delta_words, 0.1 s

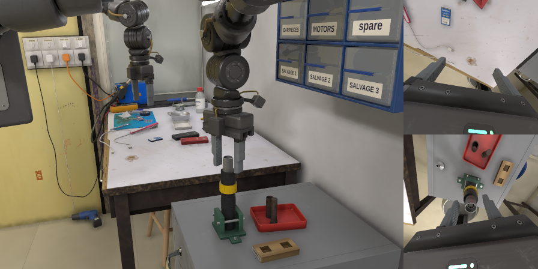R 50 288 712, 0 100 0, 69 0 -73, 54. L -213 222 1170, 0 100 0, 55 0 -83, 110. Base. Camera 460, -1 29 96, 100 3 0

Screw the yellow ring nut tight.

R down 2 near 1 tipaway 0
